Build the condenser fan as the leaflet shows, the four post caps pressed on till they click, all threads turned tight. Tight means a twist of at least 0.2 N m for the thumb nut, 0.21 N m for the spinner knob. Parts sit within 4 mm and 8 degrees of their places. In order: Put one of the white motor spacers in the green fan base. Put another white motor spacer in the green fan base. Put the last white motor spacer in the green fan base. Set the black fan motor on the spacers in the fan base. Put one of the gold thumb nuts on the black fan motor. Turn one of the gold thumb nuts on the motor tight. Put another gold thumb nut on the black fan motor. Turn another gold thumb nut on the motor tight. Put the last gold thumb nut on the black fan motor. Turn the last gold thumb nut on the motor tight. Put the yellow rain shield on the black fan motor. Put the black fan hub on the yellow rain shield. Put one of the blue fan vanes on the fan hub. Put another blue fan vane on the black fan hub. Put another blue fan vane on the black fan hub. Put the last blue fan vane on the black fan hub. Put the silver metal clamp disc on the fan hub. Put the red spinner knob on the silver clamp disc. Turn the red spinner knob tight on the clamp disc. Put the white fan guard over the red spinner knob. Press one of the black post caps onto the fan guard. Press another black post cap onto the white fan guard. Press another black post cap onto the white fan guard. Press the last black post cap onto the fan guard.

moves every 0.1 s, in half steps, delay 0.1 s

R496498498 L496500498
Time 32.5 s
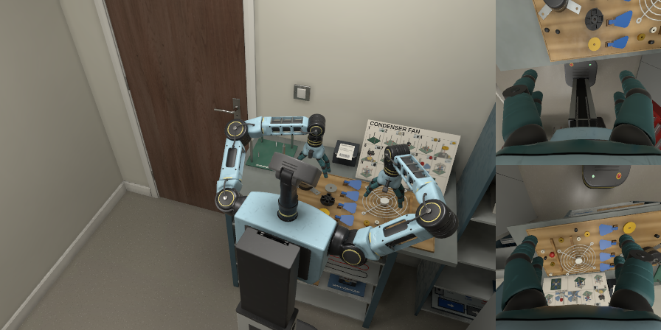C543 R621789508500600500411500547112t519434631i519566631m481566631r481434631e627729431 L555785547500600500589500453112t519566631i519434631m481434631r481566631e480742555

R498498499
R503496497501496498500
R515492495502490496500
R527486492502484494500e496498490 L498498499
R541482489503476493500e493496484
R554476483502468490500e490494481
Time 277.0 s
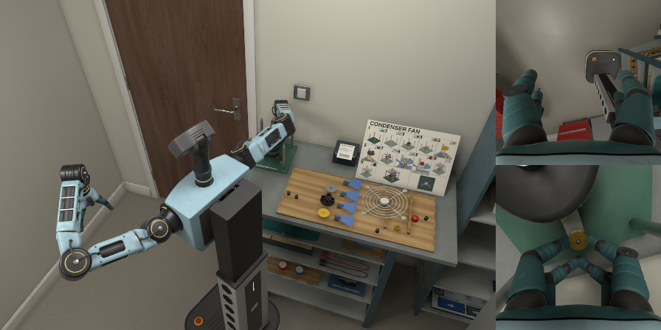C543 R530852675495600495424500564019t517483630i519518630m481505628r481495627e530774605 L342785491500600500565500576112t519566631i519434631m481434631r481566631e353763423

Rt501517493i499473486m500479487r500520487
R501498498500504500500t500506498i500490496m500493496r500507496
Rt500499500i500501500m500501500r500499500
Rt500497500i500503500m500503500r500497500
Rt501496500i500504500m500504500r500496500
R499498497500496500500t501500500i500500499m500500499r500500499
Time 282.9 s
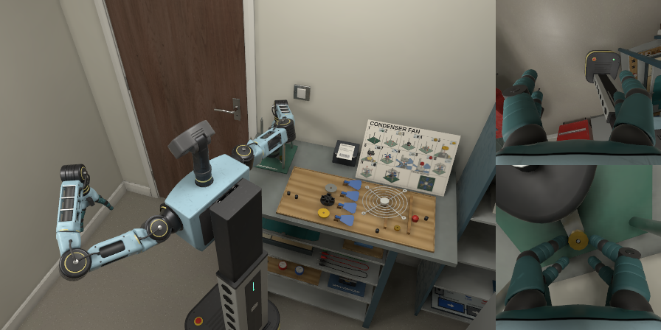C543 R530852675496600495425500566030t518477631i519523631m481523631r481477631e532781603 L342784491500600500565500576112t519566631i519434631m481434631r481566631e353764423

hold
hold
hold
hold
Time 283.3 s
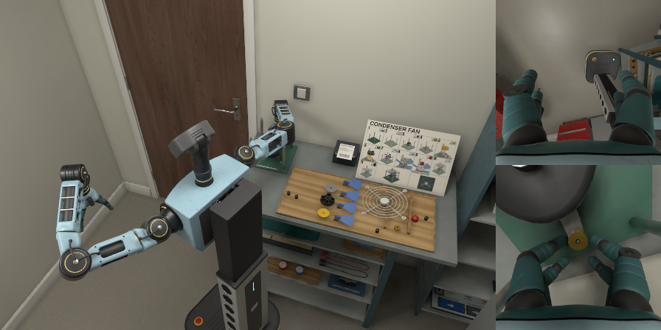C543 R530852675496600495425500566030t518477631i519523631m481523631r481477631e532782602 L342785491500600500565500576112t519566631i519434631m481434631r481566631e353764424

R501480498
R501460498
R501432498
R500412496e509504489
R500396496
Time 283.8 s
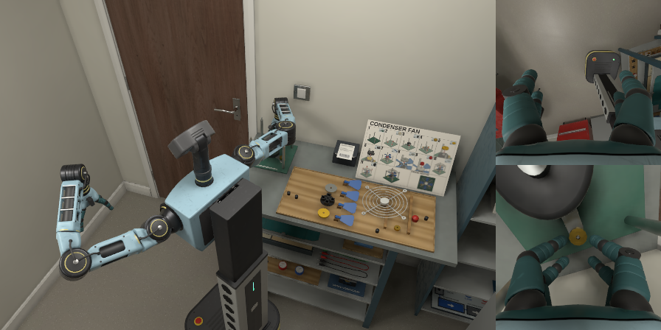C543 R530846675496600495425500566030t518477631i519523631m481523631r481477631e533782601 L342784491500600500565500576112t519566631i519434631m481434631r481566631e353764424

R499388497
R501382498
R499376497
R499370497
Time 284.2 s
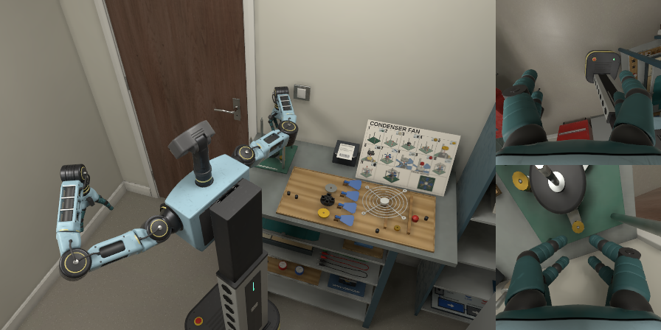C543 R530827675495600495425500566030t518477631i519523631m481523631r481477631e533780601 L342784491500600500565500576112t519566631i519434631m481434631r481566631e353764424

R499372497
R500396496
R500424496
R500446496
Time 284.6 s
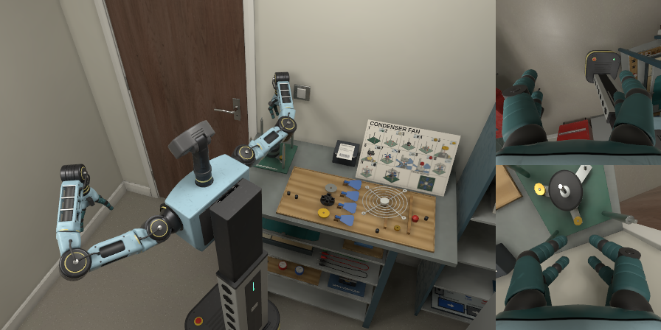C543 R530808675495600495425500566030t518477631i519523631m481523631r481477631e530776605 L342785491500600500565500576112t519566631i519434631m481434631r481566631e353764424

R502456496e490472509 Le502500501
R501458498e494466504 Le502500501
R501460498e495462502 Le502500501
R499460497e490466504
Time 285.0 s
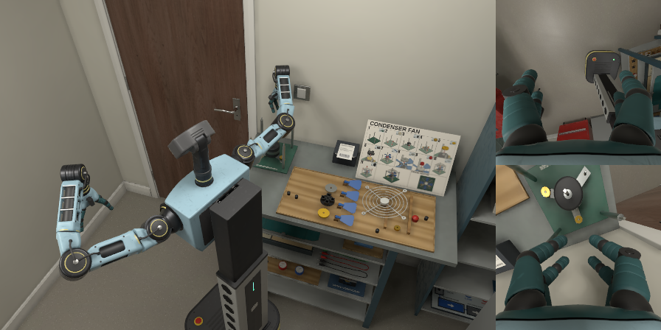C543 R531801674496600495425500566030t518477631i519523631m481523631r481477631e529772606 L342784491500600500565500576112t519566631i519434631m481434631r481566631e353764423

R499456497e488470504
R499454497500500500500e488460502
R496460498e490460498
hold
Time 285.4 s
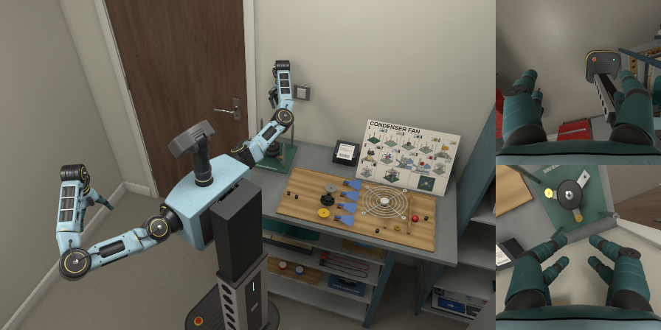C543 R531794674496600494425500566030t518477631i519523631m481523631r481477631e527766606 L342785491500600500565500576112t519566631i519434631m481434631r481566631e353764424

R496486498
hold
hold
hold
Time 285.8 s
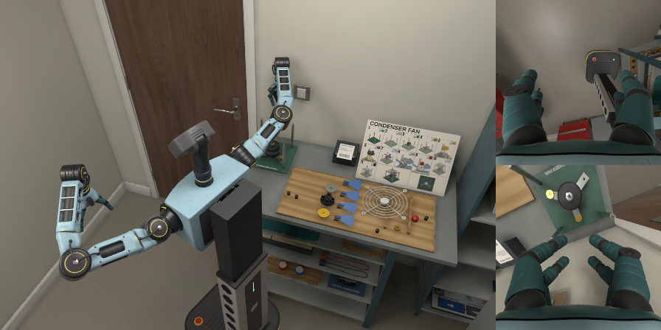C543 R530792675496600495425500566030t518477631i519523631m481523631r481477631e527764606 L342784491500600500565500576112t519566631i519434631m481434631r481566631e353764424

R508498486502488501500t500497500i500503499m500503500r500497500
R514502471502474501500e533492472
R525506454502454501500i500503500e551472445
R534512438500438500500e556450426
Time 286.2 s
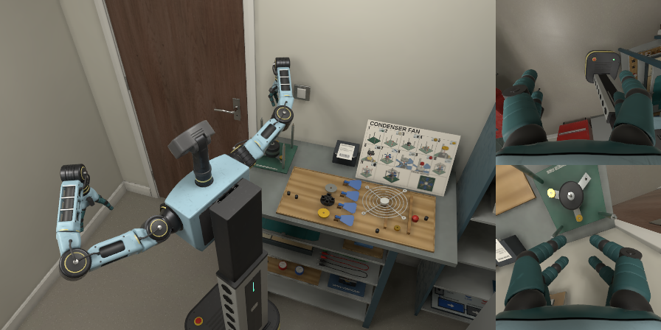C543 R531792673496600495419500559034t518475631i519525631m481525631r481475631e531762602 L342784491500600500565500576112t519566631i519434631m481434631r481566631e353764424

R539514432499424502500e550442419
R539514432501416503500e543448422
R537510435500410504500
R537510442500408504500
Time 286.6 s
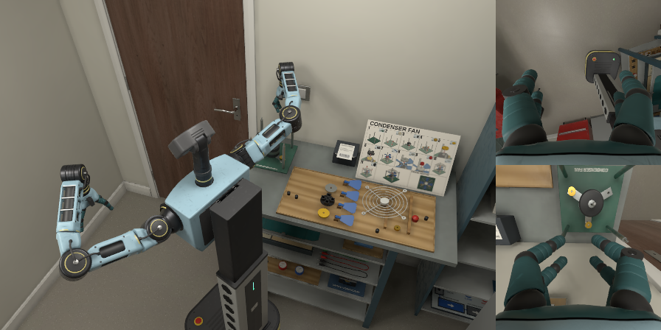C543 R537794663498600495402500520036t518474631i519526631m481526631r481474631e539754589 L342784491500600500565500576112t519566631i519434631m481434631r481566631e353764424

R537510446498408504500
R537510450499408502500
R536508454499406502500
R535508456501406503500
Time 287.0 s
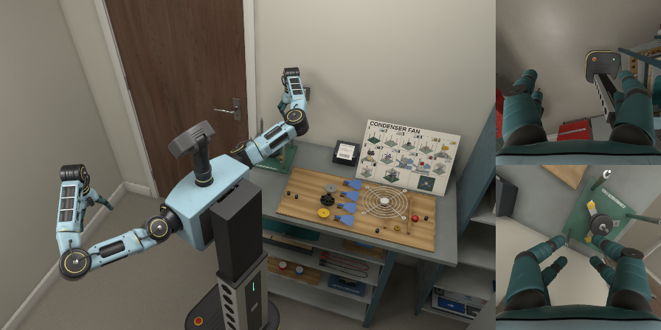C543 R543796654500600495405498468036t518474631i519526631m481526631r481474631e543753581 L342784491500600500565500576112t519566631i519434631m481434631r481566631e353764424

R534508458498404504500e519512464
R536508459498404504500e518514466
R537508461498404504500e515514467
R539508464499404502500e515512469
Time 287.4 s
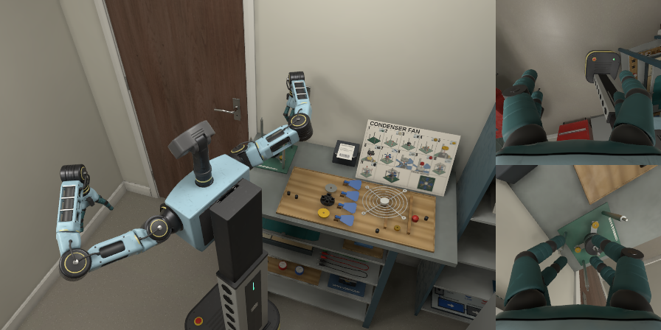C543 R549797648501600495436496423036t518474631i519526631m481526631r481474631e546755574 L342784491500600500565500576112t519566631i519434631m481434631r481566631e353764424

R540508466499404502500
R541508469497404501500
R543508470497406501500
R543508470497406501500
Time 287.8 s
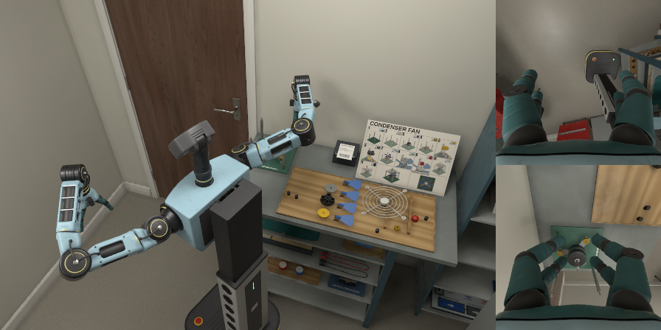C543 R556799642502600495485495401036t518474631i519526631m481526631r481474631e548757570 L342784491500600500565500576112t519566631i519434631m481434631r481566631e353764424

R544508472497404501500
R545508473497404501500e508514480
R549508475497404501500e508516481
R551508475497406501500e508516481
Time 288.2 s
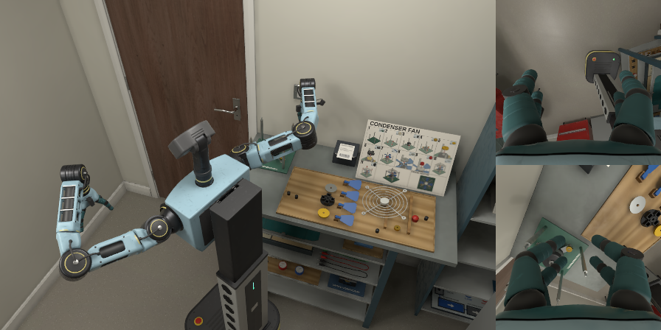C543 R563801638504600495539494408036t518474631i519526631m481526631r481474631e549759566 L342784491500600500565500576112t519566631i519434631m481434631r481566631e353764424

R553510476498406499500
R556510475496406498500
R559510477496408498500
R564510476496408498500
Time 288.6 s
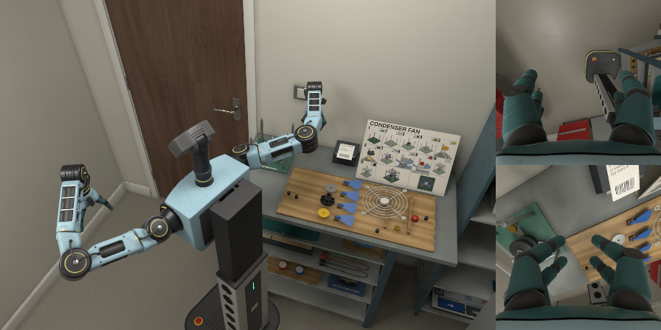C543 R572802634506600497580493441036t518474631i519526631m481526631r481474631e550760563 L342784491500600500565500576112t519566631i519434631m481434631r481566631e353764424

R567512478498412499500
R569512479499418497500
R564510481499432497500
R552508484499450497500e503516499
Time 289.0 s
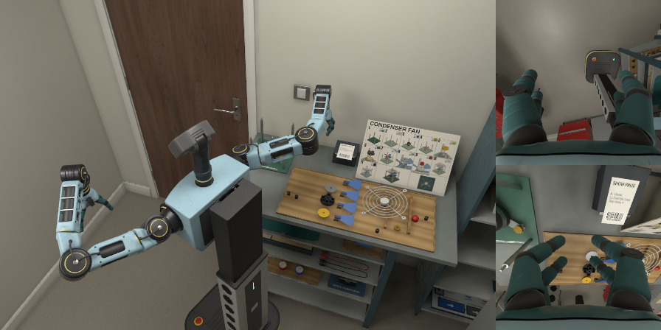C543 R583804631508600499599492486036t518474631i519526631m481526631r481474631e551761562 L342784491500600500565500576112t519566631i519434631m481434631r481566631e353764424

R532504489501470498500e503512499
R516502493
hold
hold
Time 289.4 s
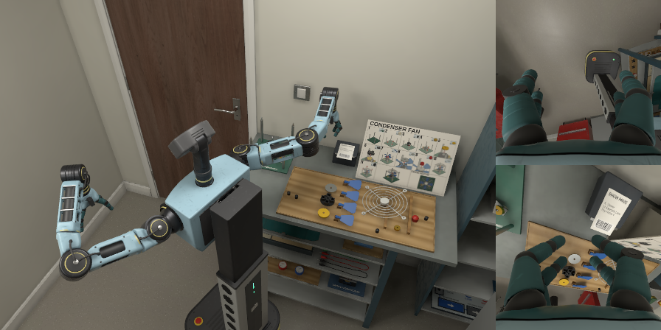C543 R589805630509600501600491504036t518474631i519526631m481526631r481474631e551763561 L343784491500600500565500576112t519566631i519434631m481434631r481566631e353764424

hold
hold
B500500494
B500500482
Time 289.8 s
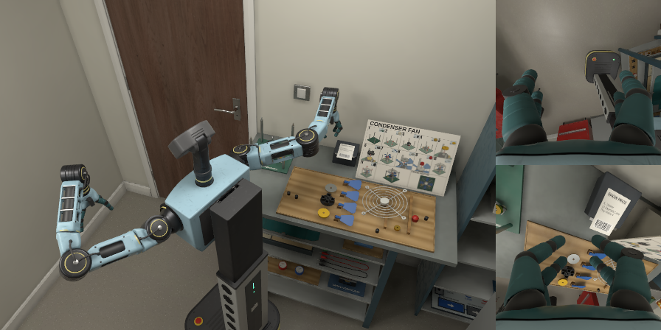C543 R590805629509600501600491503036t518474631i519526631m481526631r481474631e551763561 L342784492500600500565500576112t519566631i519434631m481434631r481566631e353764424

B500500469
B500500458
B500500448
B499501438
